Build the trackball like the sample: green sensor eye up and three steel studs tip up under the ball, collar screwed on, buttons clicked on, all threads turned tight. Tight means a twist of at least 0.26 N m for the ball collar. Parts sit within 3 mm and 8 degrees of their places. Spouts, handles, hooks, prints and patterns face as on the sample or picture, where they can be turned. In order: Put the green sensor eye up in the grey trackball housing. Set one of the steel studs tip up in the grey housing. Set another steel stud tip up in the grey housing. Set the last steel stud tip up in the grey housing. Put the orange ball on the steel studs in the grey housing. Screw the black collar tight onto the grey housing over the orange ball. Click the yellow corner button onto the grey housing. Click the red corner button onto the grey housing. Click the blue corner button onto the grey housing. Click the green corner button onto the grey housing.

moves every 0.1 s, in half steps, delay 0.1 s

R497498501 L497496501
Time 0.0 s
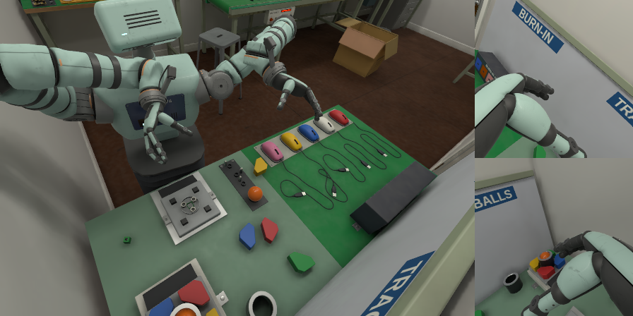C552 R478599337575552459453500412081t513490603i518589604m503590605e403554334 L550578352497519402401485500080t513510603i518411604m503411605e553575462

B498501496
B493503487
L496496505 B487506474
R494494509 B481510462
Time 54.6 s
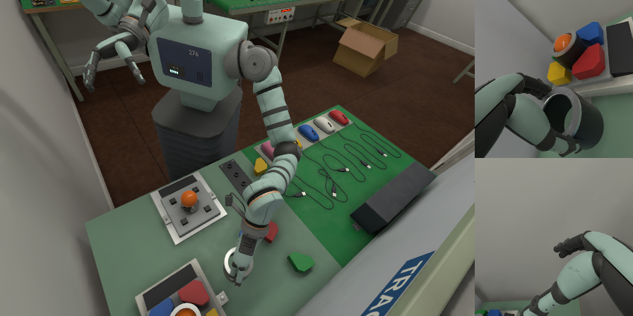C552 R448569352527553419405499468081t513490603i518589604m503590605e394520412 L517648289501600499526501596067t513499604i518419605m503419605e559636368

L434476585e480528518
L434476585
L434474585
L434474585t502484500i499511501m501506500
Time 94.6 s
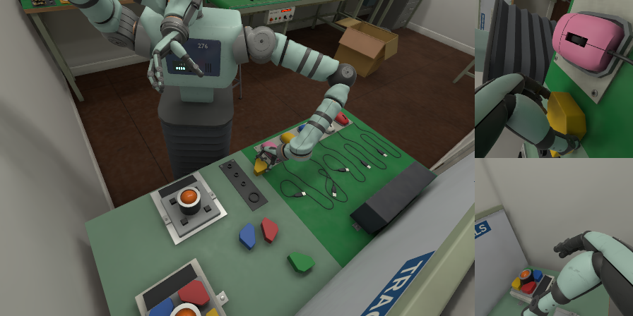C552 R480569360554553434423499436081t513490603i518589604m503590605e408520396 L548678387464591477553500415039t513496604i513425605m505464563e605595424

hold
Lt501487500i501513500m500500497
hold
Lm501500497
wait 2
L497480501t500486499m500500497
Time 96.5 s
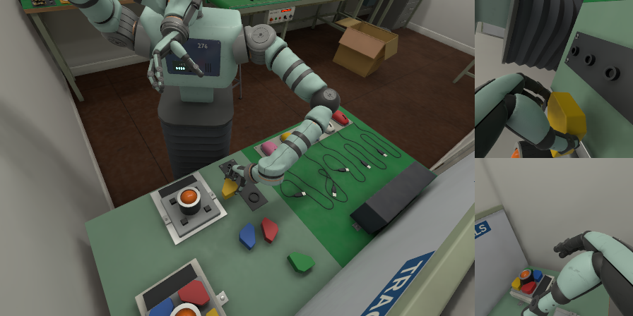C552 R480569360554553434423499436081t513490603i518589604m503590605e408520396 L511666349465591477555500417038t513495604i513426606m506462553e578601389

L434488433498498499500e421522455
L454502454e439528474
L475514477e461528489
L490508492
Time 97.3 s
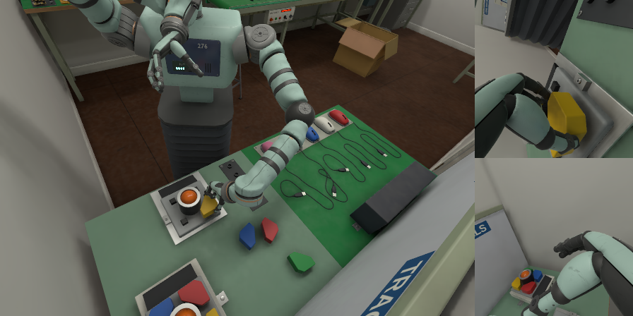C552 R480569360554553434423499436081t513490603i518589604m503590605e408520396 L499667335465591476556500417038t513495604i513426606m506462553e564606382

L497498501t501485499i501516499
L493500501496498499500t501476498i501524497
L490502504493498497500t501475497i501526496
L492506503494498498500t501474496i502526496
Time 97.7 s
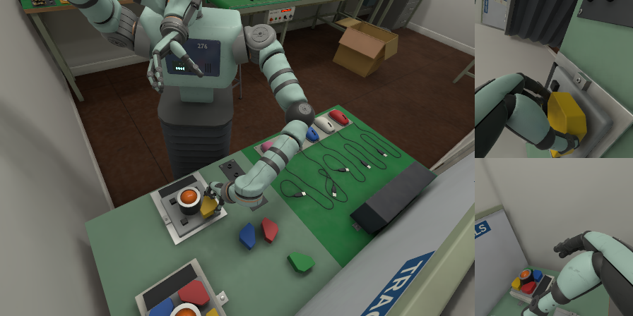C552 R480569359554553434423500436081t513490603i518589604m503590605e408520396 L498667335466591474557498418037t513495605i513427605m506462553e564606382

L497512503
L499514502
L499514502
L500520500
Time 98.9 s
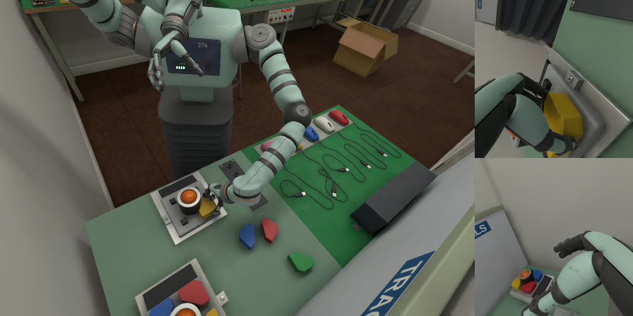C552 R480569360554553434423499436081t513490603i518589604m503590605e408520396 L498671336467590472558496419037t510495604i512427605m506462553e563609383

L498500499501500498500
hold
hold
L499496502t501476498i502523498m500500499
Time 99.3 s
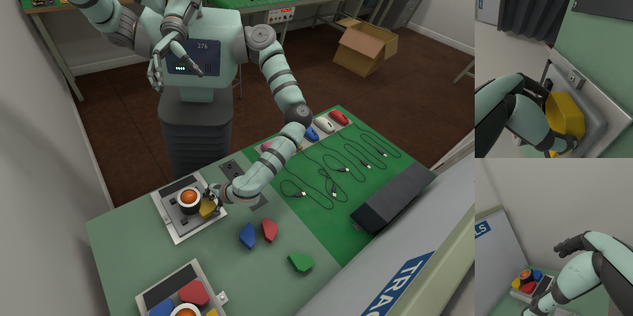C552 R480569360554553434423499436081t513490603i518589604m503590605e408520396 L497671336467591473558497419037t512495604i513427605m506462553e563609383

L497494501t501480499i502520499
L498494499t500483499i501517499
Lt500486499i500516499
Lt500487499i500515499
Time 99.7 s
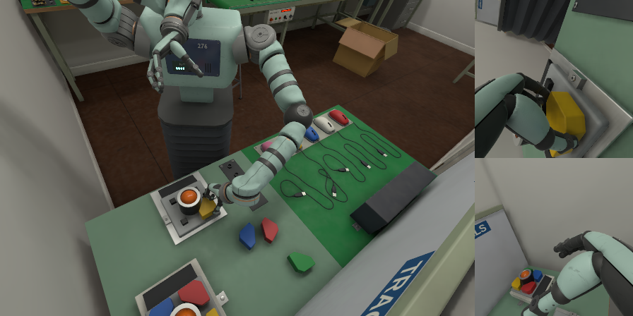C552 R480569359554553434423500436081t513490603i518589604m503590605e408520396 L497670335467591473558497418037t512494604i513426605m506462552e563608383

Lt500488500i501514500
L499496502
L499490502
L499484502
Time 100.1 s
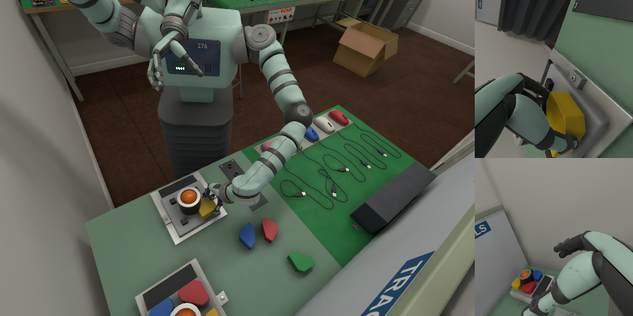C552 R480569360554553434423499436081t513490603i518589604m503590605e408520396 L497670335468591473558496418038t512495605i513426605m506462552e564608383

L499482502
L499482502
hold
hold
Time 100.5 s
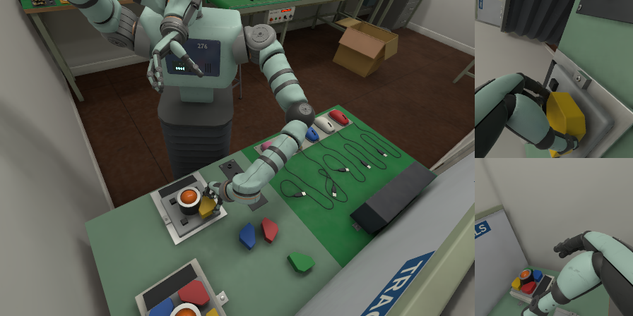C552 R480569360554553434423500436081t513490603i518589604m503590605e408520396 L497667335468591473558496419038t512495605i513426606m506462552e565606382

hold
L499500504498498499500t500479498i501521498m500500501
L499506504t501472496i502529495
L499510504498498499500t502471496
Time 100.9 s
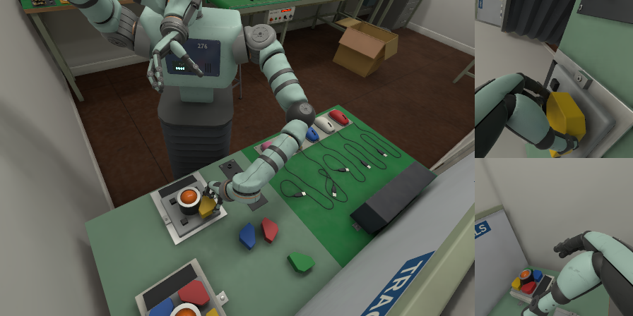C552 R480569360554553434423500436081t513490603i518589604m503590605e408520396 L497668335468591472559496419037t511495605i513427606m506462553e565607383

L499512502
L499514502t503471495m500500499
L499516502
L498520499
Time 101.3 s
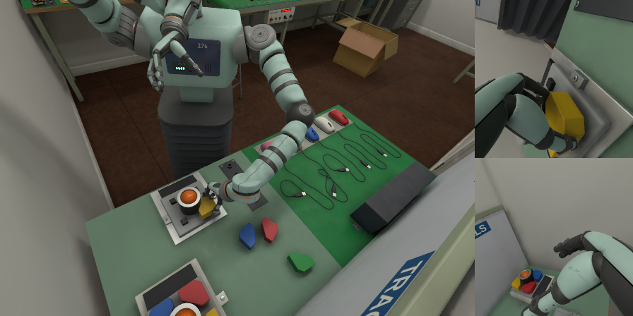C552 R480569360554553434423499436081t513490603i518589604m503590605e408520396 L497671336468590471559495419037t510495604i513427605m506462553e564609383

L498520499
L497524501
L498528499e490510498
L496526499e490508498
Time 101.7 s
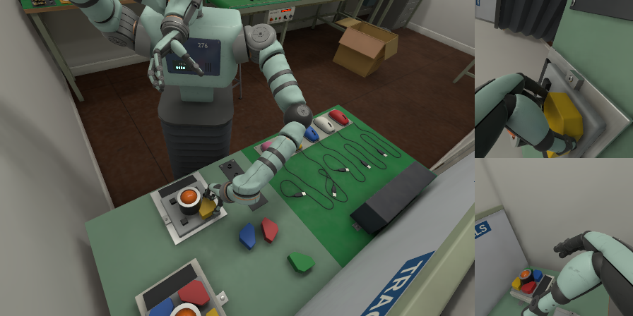C552 R480569360554553434423499436081t513490603i518589604m503590605e408520396 L498672336468590471559495420037t509495604i511428605m506462552e564610383

Le492508499
L497506497
L497494497
L497494497
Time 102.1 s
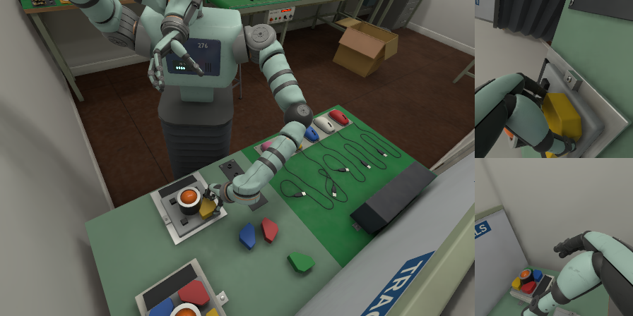C552 R480569360554553434423499436081t513490603i518589604m503590605e408521396 L498672336468590471559495420037t509495604i512428605m506462552e564609383

hold
hold
hold
L497496501t502474497i502526496
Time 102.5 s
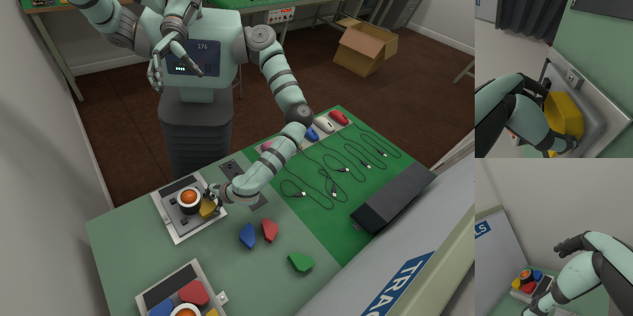C552 R480569360554553434423499436081t513490603i518589604m503590605e408520396 L497672336468590472559495419037t511495604i513427605m506462552e564609383

L497494501t501479498i501522498
Lt501482499i501518499
Lt500484499i500516499
Lt500486499i500515499
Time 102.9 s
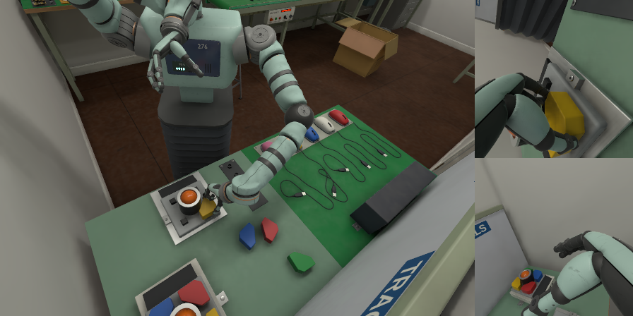C552 R480569360554553434423499436081t513490603i518589604m503590605e408520396 L497671336468590472559495419038t511495604i513426605m506462552e564608383

Lt499487500i500514500
Lt499491500i500510500
Lt500497500i500503500
L497498501t500500499i500499500
L497498501500498500500t500501500i500499500
L499498502t500502500i500499500
L499498502500498500500t500502500i500498500
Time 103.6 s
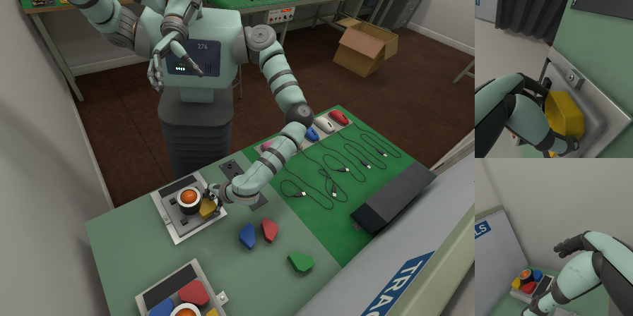C552 R480569360554553434423499436081t513490603i518589604m503590605e408520396 L497672335468590471560495420041t512497604i513424605m506462552e564609383

L499494502t500505500i500495500m500500502
L499478502t501510500i500490499m500501505
L504462501t501510500i500491499m500501507
L525460497499496502500m500501506
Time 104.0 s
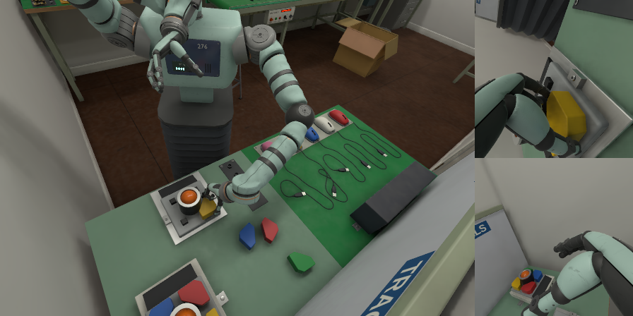C552 R480569360554553434423500436081t513490603i518589604m503590605e408520396 L498669335469590471560495420052t512505604i513416605m506463556e566606383

L550468488499490502500m500500505
L576484481499486504500e539488520
L595498478499482504500e542496525
L600504475500480504500
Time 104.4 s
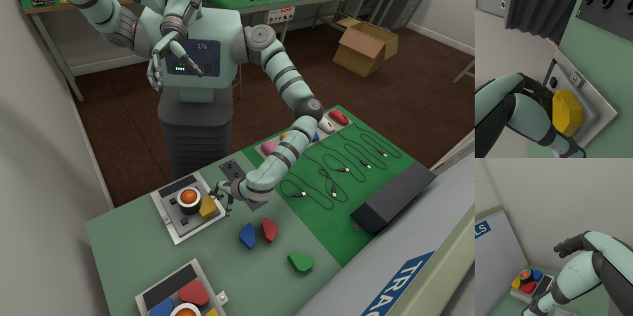C552 R480569360554553434423500436081t513490603i518589604m503590605e408520396 L511664332469590468567496426058t513509604i513413604m506464562e575604387

L601506474500480506500
L601504474498482506500e521526528
L598504475497482503500e513530522
L593506477499480502500e505526515
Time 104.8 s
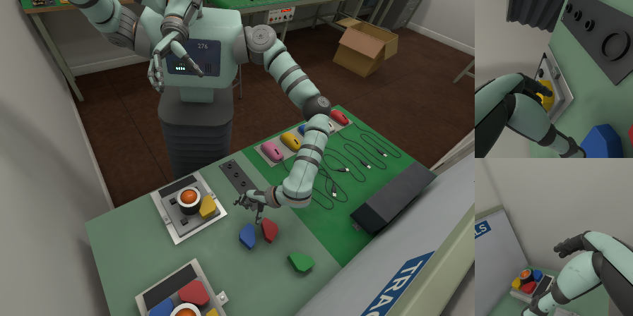C552 R480569360554553434423499436081t513490603i518589604m503590605e408520396 L534665325470588463577499436058t513509604i513413604m506464562e580608393

L584506480499482504500e497522507
L557514486497488501500e487522499
L528518494498494499500
L507512499
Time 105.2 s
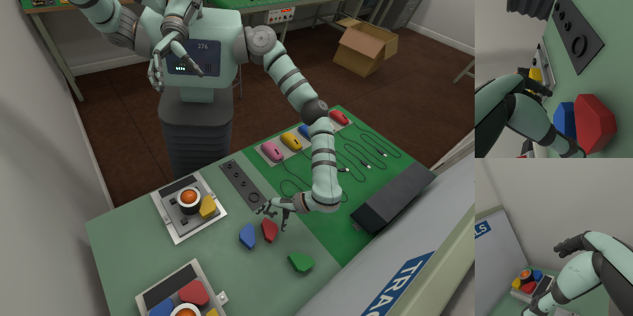C552 R480569360554553434423499436081t513490603i518589604m503590605e408520396 L550668321473587459584500445058t513509604i513413604m506464562e579613394

hold
hold
hold
hold
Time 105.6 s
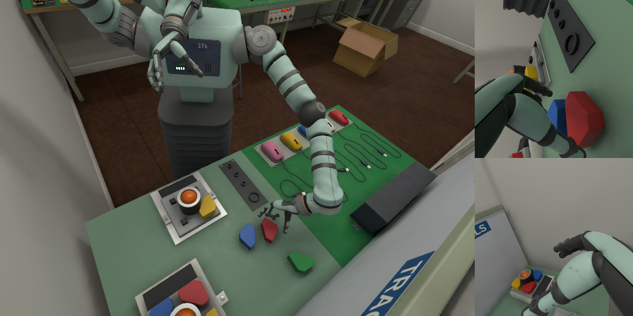C552 R480569360554553434423499436081t513490603i518589604m503590605e408520396 L550670321473587459584500445058t513509604i513413604m506464562e578613394

hold
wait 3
L499508504t500494501i499507501
L499518504t500493501i499508501
L497522503t500494500i500507500
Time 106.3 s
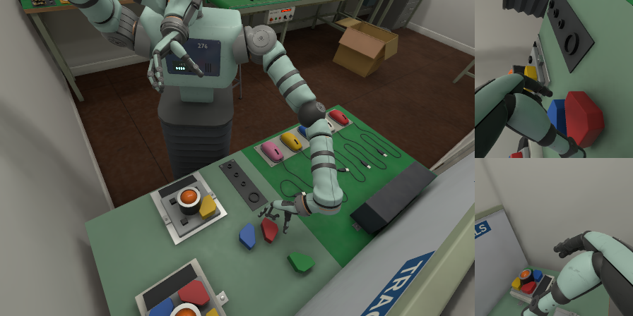C552 R480569360554553434423499436081t513490603i518589604m503590605e408520396 L550671321473587459584500445053t513506604i513417605m506464562e577614393

L497524503t500496500i500505500
L499522504t500496500i500505500
L497516503t500495500i500506500
L497506503i500506500
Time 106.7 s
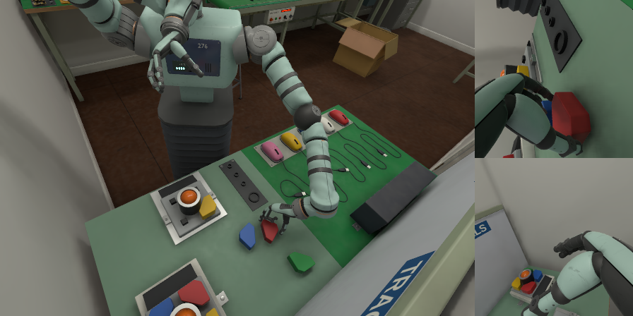C552 R480569360554553434423499436081t513490603i518589604m503590605e408520396 L550677321473587459584500445043t513500605i513424605m506464562e574616393

Lt500496500i500501500
L499498502t500499500
Lt500496500i501506500
Lt500492500i501512500m500500498
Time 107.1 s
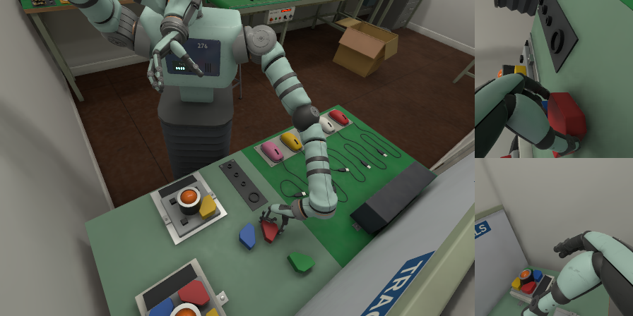C552 R480569360554553434423499436081t513490603i518589604m503590605e408520396 L550678321473587459584500445040t513497605i512425605m506464562e574616392

Lt501488500i501515500m500500497
hold
Lt501487500i501514500m500500497
Li501514499
Lm500500497
L497494501
L497480501
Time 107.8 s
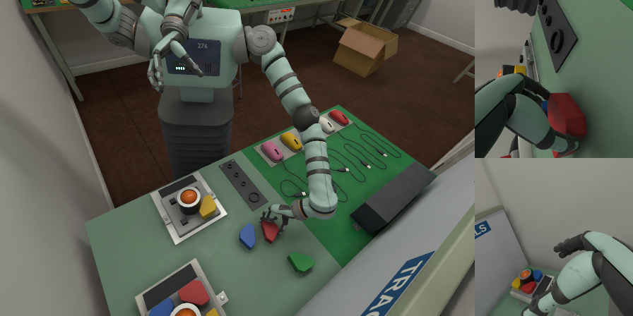C552 R480569360554553434423499436081t513490603i518589604m503590605e408520396 L550678321473587459584500445038t513497605i513428605m506463556e574616392

L494466504m500500498
L475460514500488500500
L451458526500476500500
L434460536500470500500m500499498
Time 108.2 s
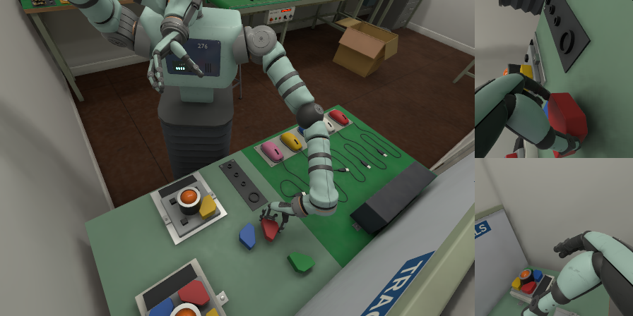C552 R480569359554553434423500436081t513490603i518589604m503590605e408520396 L547672322476587457587499451038t513497605i513428605m506463554e583615399

L425464541500466500500e546486540
L422468540499464502500
L421470537499464502500
L421468537501464503500
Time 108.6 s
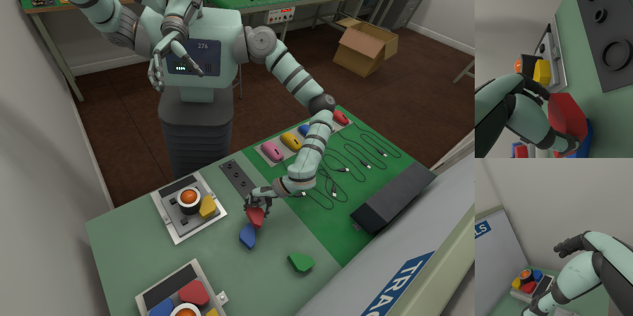C552 R480569360554553434423499436081t513490603i518589604m503590605e408520396 L532665330489587452597499475039t513497605i513428605m506462553e591611406

L420468539501464503500
L422468540499464502500
L422468540500466500500
L422470540500466500500e473530481
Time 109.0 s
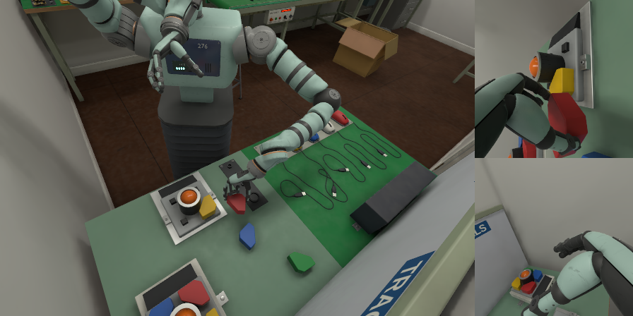C552 R480569360554553434423499436081t513490603i518589604m503590605e408520396 L515658338502587451600499503039t513497605i513428605m506462553e591607404

L421468537499464502500e460546477
L424468534499462502500
L424470534500462500500
L423480536502462501500
